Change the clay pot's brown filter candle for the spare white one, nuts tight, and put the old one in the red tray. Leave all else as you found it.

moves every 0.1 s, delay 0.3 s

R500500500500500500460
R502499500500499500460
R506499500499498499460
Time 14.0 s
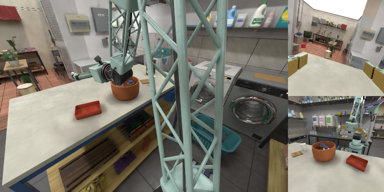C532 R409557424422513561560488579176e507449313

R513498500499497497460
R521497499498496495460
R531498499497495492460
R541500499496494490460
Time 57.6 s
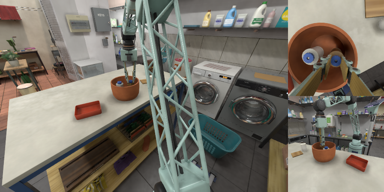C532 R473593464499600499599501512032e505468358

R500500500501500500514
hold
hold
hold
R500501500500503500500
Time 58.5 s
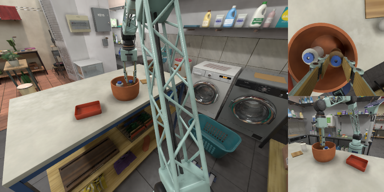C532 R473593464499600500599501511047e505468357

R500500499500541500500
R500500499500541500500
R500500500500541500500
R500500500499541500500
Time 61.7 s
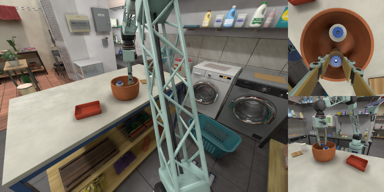C532 R473593464499600500498500600047e505468358

R500500500500541500500
R500500501500541500500
R500500500500538500500
R500500500500524500500
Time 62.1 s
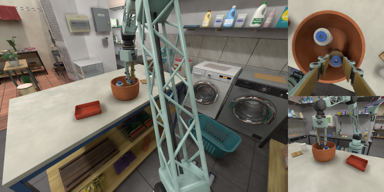C532 R473593464499600500556500583047e505468357

hold
hold
R500500499500500500479
hold
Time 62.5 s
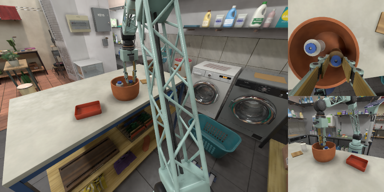C532 R473593464500600500589500545047e505468357

hold
hold
hold
hold
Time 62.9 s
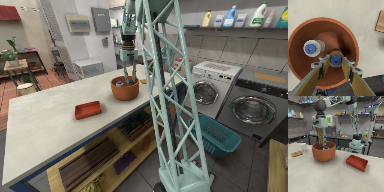C532 R473593464500600500590500544037e505468357

R500500500500497500500
R500500500500483500500
R500500500500467500500
R499500500500460500500
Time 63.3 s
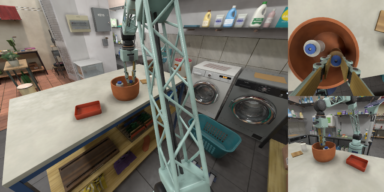C532 R473593464500600500590500544034e505468357

R499500500500459500500
R499499500500459500500
R500500500500459500500
R499500500500459500500
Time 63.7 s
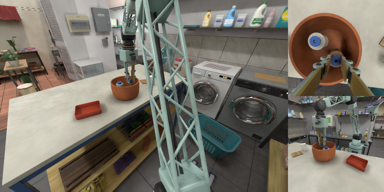C532 R473593464500600500566500575034e505468357

R499500500500459500500
R499500500500459500500
R499500500501459501500
R499500500501458501500
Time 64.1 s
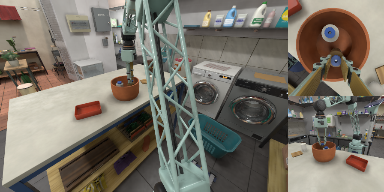C532 R473593464500600500511500599034e505468358

R499500500501458500500
R499500499501459501500
R499500499501459501500
R500500499501459501500
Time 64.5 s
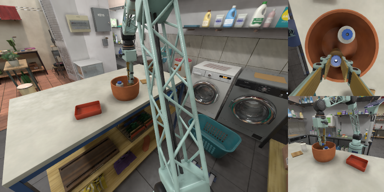C532 R473593464500600500452500588034e505468358

R500500499500459501500
R500500499500459501500
R499500499500459501500
R500500499500459501500
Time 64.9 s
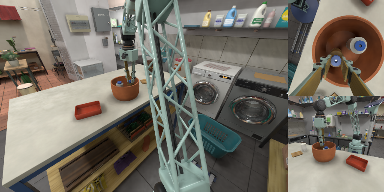C532 R473593464500600500410500544034e505468358

R500500499500459501500
R500500499500459501500
R500500499500458501500
R500500499500459501500
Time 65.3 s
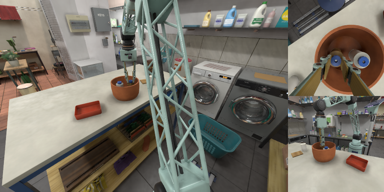C532 R472593464500600500401500485034e505468358

R500500499500459501500
R500500499500459501500
R500500499500459501500
R500500500500459501500
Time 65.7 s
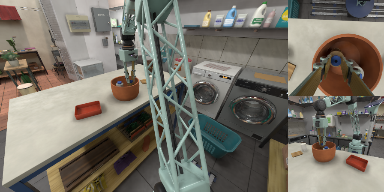C532 R472593464500600500428500431034e505468357

R500500500500459501500
R500500500500459501500
R500500500500459501500
R500499500500459501500
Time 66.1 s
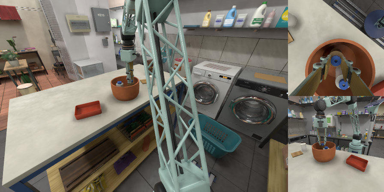C532 R472593464500600500480500402034e505468357

R500499500500459501500
R500499500500459500500
R500498500500459500500
R500498500500458500500
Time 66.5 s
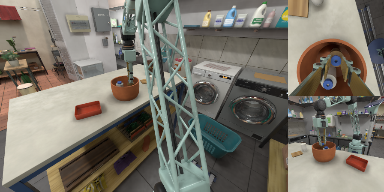C532 R472593464500600500540500408034e505468357

R500497500500459500500
R500497500500459500500
R500498500500459500500
R500500500500462500500
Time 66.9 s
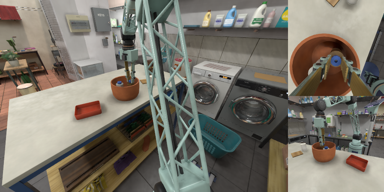C532 R472593463500600500585500448034e505468357

R500500500500476500500
hold
hold
R500500500500500500500
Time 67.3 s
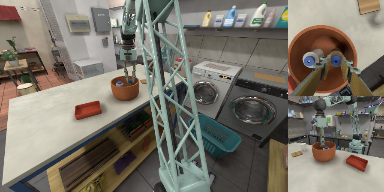C532 R472592464500600500600500504034e505468357

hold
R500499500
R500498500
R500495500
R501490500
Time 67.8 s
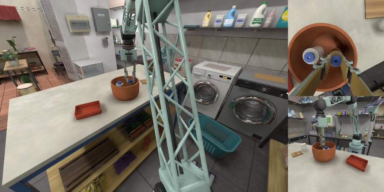C532 R472592464500600500599500513034e505468357

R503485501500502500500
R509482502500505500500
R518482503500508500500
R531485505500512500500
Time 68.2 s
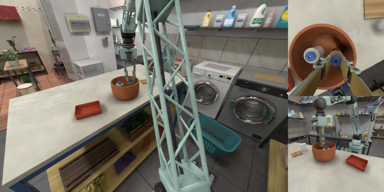C532 R473589464500600500599500512035e505468356

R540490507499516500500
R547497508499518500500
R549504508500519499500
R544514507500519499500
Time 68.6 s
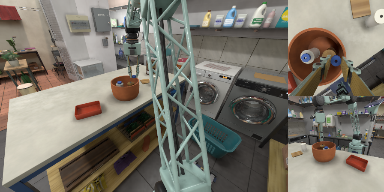C532 R482582465499600501600501498035e509466355

R536523506500518498500
R526535505500518498500
R518545503501518498500
R512551502501517498500
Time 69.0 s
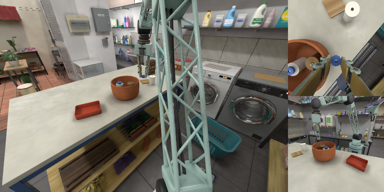C532 R501585469498600500595502470034e518466357

R509552501501516499500
R506548501501513499500
R504540501501509500500
R502527500501505500500
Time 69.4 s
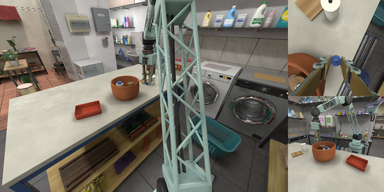C532 R509604470500600499585500447034e521470363

R501517499
R500507499
hold
hold
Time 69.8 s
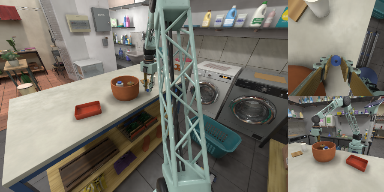C532 R511619470500600500578500437034e521474369

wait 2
R500502500
R499504500
R499506501
R500506501
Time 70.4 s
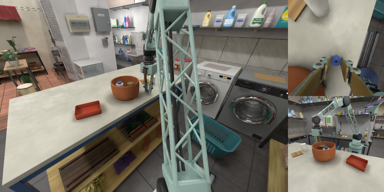C532 R511621470500600500578500437034e521474370

R500506500
R500505499
R500505500
R500506500
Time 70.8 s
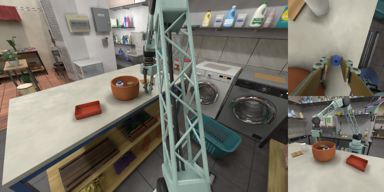C532 R510623470500600500578500437034e521475371

R500500500
hold
hold
hold
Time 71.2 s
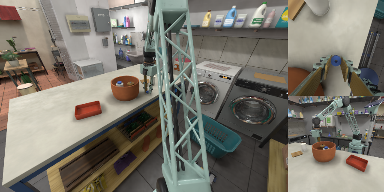C532 R510624470500600500578500437034e521476371

hold
hold
R500500500500500500517
hold
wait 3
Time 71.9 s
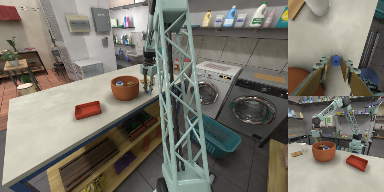C532 R510623470500600500578500437034e521475371

hold
R500499500
R500495500
R500488500500501500531
R499477500500503500500
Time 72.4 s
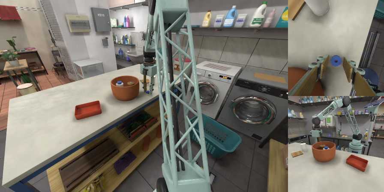C532 R510624470500600500578500437051e521475371

R496468500500506500500
R493459499500510500500
R491453499500513500500
R489451498499515500500
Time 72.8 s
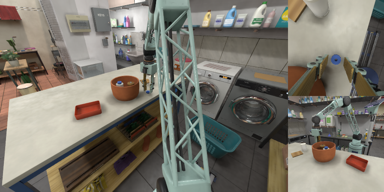C532 R510619470500600500577500436063e521474369

R486452498499516500500
R480458497499516500500
R474465495499516500500
R467475494499517500500
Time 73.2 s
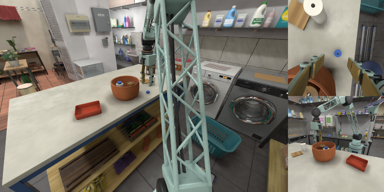C532 R507599470500600501564501423082e520468361

R460485494499517500500
R455494493499516500500
R454500493500515500500
R460503494500512501500
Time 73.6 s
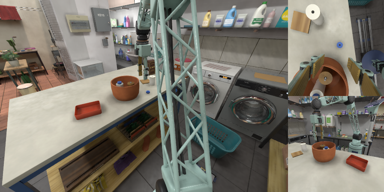C532 R496584468500600501543501410082e516466356

R469504495500509501500
R481505497500506502500
R489505498499504502500
hold
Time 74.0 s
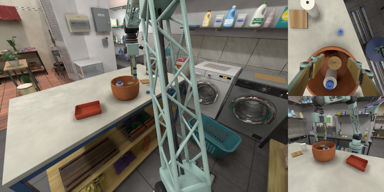C532 R478583465501600501522500403082e508466355

R500501500500500501500
hold
hold
R499504501
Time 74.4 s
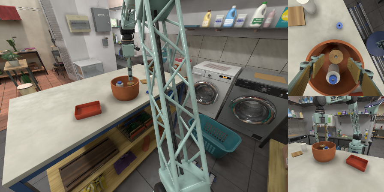C532 R472585464501600500516500401082e505467355

R500507500
R500513500
R500518500
R500523500
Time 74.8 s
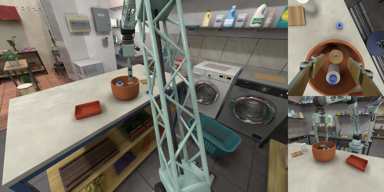C532 R472585464500600500516500401082e505467355

R500524500
R500522500
R500520500
R500515500
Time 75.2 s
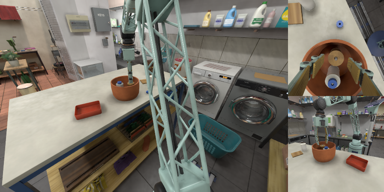C532 R472592463500600500516500401082e505468357

R500509500
R500504500
hold
hold
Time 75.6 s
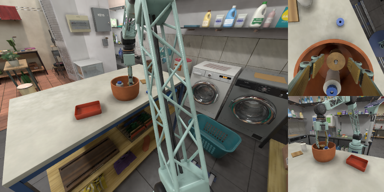C532 R472601464500600500516500401082e504470360

R500500500500500500471
hold
hold
hold
hold
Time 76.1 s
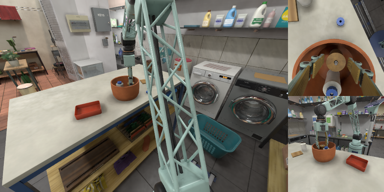C532 R472602464500600500516500401082e504470360

hold
R500499500
R500495500
R500489500
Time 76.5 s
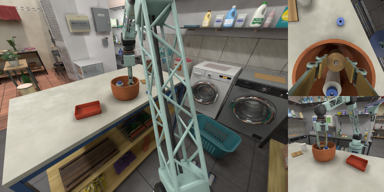C532 R472602464500600500516500401058e504470360

R500479500
R500470500
R500461500
R500457500
R500455500
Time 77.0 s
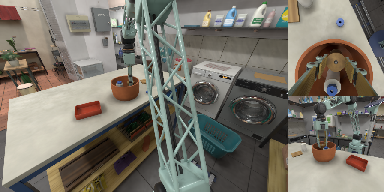C532 R472597464500600500516500401058e504469358

R499457500
R498459499
R495461496
R487469489
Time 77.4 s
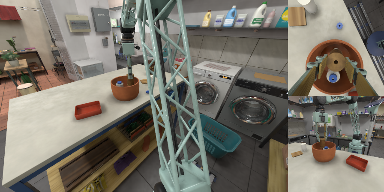C532 R472580464500600501516501401058e506466354

R478480482
R468492474
R461499468
R457503464
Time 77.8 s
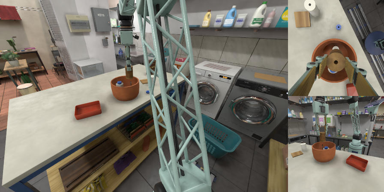C532 R470564461500600500516500401058e506463350

R456504464
R456504463
R456505463
R456509464
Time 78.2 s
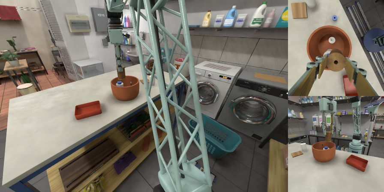C532 R455562449501600501516501401058e501460341

R458512466
R459517466
R460521467
R460525467
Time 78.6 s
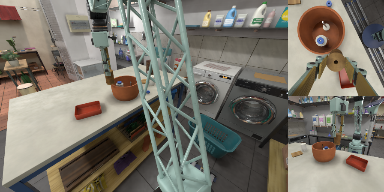C532 R436565433501600501516501401058e495458333

R461526468
R462527469
R464527470
R470527475
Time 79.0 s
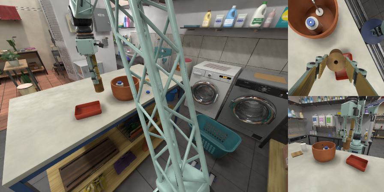C532 R419574419501600501516501401058e488458328

R477525481
R486520489
R494514495
R499507499
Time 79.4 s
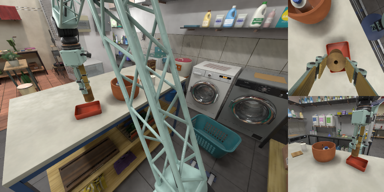C532 R404585406501600501516501401058e480459326

hold
hold
hold
R499503500
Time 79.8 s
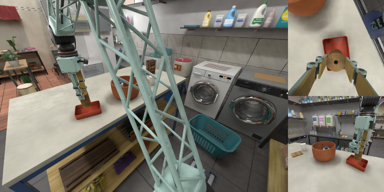C532 R400592403500600500516500401058e477461326

R499508500
R500516500
R501522500
R500524500
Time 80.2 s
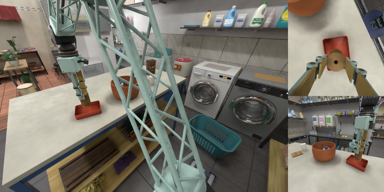C532 R400592403500600500516500401058e477461326

R500521500
R500515500
R500511500
R500506500
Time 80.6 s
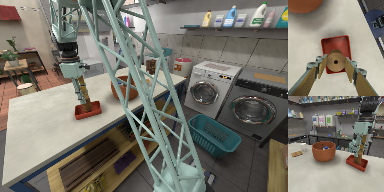C532 R400601403500600500516500401058e475463329

R500503500
R500502500
hold
hold
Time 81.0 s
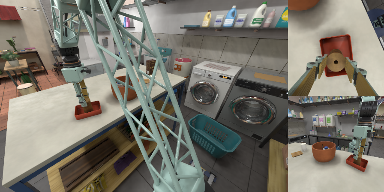C532 R400606403500600500516500401058e473464330

R500500500
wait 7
R500500500500500500524
hold
hold
hold
hold
hold
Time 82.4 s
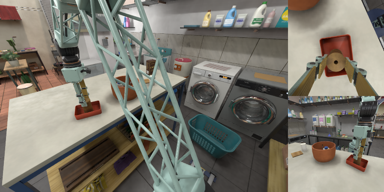C532 R400606403500600500516500401058e473464330

R500499500
R500495500
R501489500
R503478502501500501500
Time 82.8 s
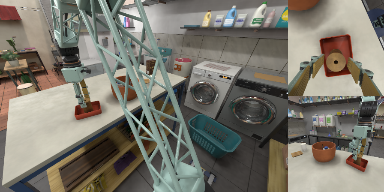C532 R400606403500600500516500401082e473464330

R506470506502500502518
R514466512504500504500
R522470520507500506500
R531475528510500508500
